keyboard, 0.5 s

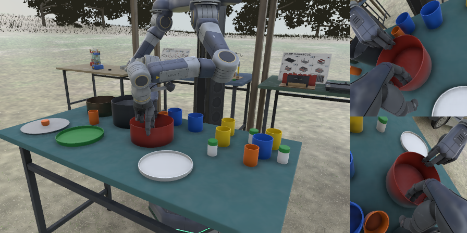R -97 343 1064, 0 99 17, 0 17 -99, 36, tips 15 22 124, 24 73 126, 6 73 126, -10 41 67, -22 39 60. L -99 344 846, 1 99 -17, 0 -17 -99, 36, tips 15 -22 124, 24 -74 126, 7 -73 126, -10 -40 66, -21 -39 60. Base. Camera 426, 0 32 95, 100 0 0

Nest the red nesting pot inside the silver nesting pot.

R> r48 w8 x9 index 0 -3 -1 middle 0 -3 -1 L> r48 s8 x9 index 0 3 -1 middle -1 4 -1
